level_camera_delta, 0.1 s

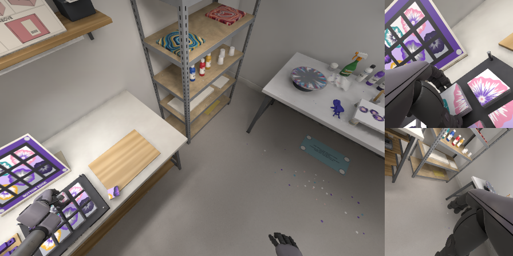R 323 774 -83, 16 99 -3, 3 3 100, 96, tips 15 -12 123, 26 105 124, 5 106 125, -16 106 122, -40 102 103. L -683 900 131, -1 100 0, 75 0 -66, 50, tips 15 -14 124, 23 -79 125, 5 -79 125, -12 -43 56, -28 -40 51. Base. Camera 956, 0 85 53, 100 0 0

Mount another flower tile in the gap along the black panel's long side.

R500500500t500500500r500500500 L501501501500500500485t502483497i499508499m500507499r500500500l500501501 B500500500
